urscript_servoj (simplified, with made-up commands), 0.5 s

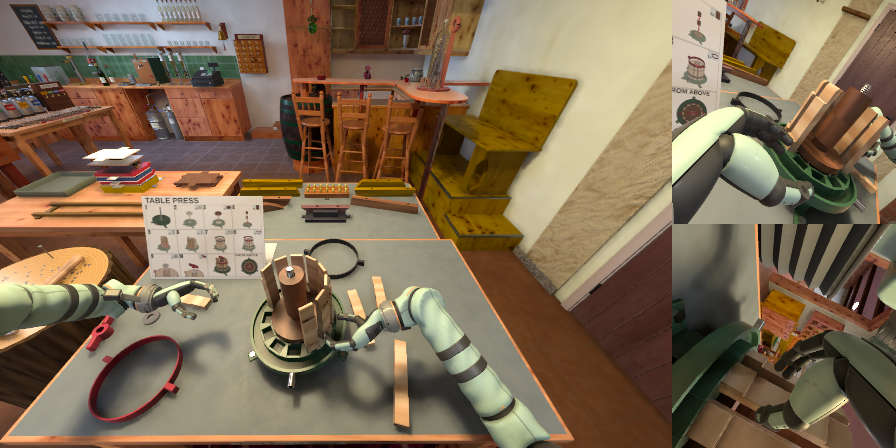R joints 22 19 -21 102 118 -90 -113, 384 2 122, 45 80 -39, -86 50 4, 41, tips 12 11 105, 20 64 105, 6 65 106. L joints 72 67 -123 61 2 100 90, 427 321 142, -48 -85 -22, -87 49 1, 42, tips 13 -12 104, 20 -66 105, 5 -67 106. Torso joints 249. Base. Head 0 32. Camera 123 1 631, 79 0 -62, 0 -100 0
right: servoj([0.3804, 0.3373, -0.3683, 1.7788, 2.0583, -1.5729, -1.9722])
right: rq_move(126)
right: set_thumb([0.012, 0.011, 0.105])
right: set_index([0.020, 0.064, 0.105])
right: set_middle([0.006, 0.065, 0.106])
left: servoj([1.2597, 1.1676, -2.1444, 1.0711, 0.0305, 1.7381, 1.5787])
left: rq_move(121)
left: set_thumb([0.013, -0.012, 0.104])
left: set_index([0.020, -0.066, 0.105])
left: set_middle([0.005, -0.067, 0.106])
set_torso([0.249])
set_base([0.000, 0.000, 0.0000])
set_head([-0.0020, 0.5597])

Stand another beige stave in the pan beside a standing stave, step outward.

right: servoj([0.4475, 0.4651, -0.4280, 1.7933, 2.0341, -1.5538, -1.6185])
right: rq_move(118)
right: set_thumb([0.013, 0.011, 0.105])
right: set_index([0.020, 0.067, 0.105])
right: set_middle([0.006, 0.067, 0.105])
left: rq_move(120)
left: set_index([0.020, -0.067, 0.105])
set_base([0.000, 0.000, -0.0001])
set_head([-0.0048, 0.5599])
